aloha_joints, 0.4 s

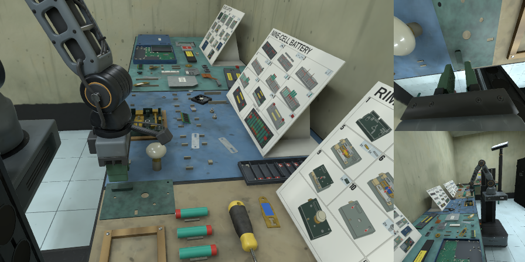R joints 108 17 138 0 26 -18, -31 -287 857, 0 0 -100, -100 0 0, 24. Torso joints 479. Base. Camera -488 -370 1225, 85 -15 -51, -15 -99 4
[1.878, 0.289, 2.406, 0.005, 0.451, -0.307, 0.25, 0.479, 0.000, 0.000, 0.000]

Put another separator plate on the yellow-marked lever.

[1.877, 0.252, 2.401, 0.004, 0.493, -0.336, 0.34, 0.479, 0.000, 0.000, 0.000]
